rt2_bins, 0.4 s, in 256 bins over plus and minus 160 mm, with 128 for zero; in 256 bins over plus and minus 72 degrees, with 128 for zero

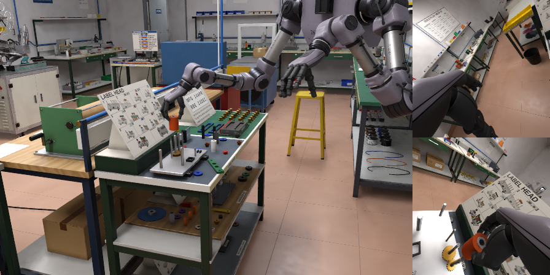R 558 -419 1002, 2 -1 -100, 98 -18 2, 36, tips 14 22 124, 23 73 125, 5 74 125, -12 42 56, -28 40 52. L 438 231 1196, 13 16 -98, -99 11 -12, 96, tips 15 12 123, 26 -105 124, 5 -106 125, -16 -106 122, -40 -102 103. Base. Camera 1271 1083 1424, -48 -82 -30, -86 51 -2

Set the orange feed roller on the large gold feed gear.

0 133 136 125 128 128 129 198 129 128 128 128 128 128 128 128 128 128 129 127 128 129 127 128 128 128 128 128 128 0 128 128 128 128 128 128 128 128 128 128 128 128 128 128 128 128 128 128
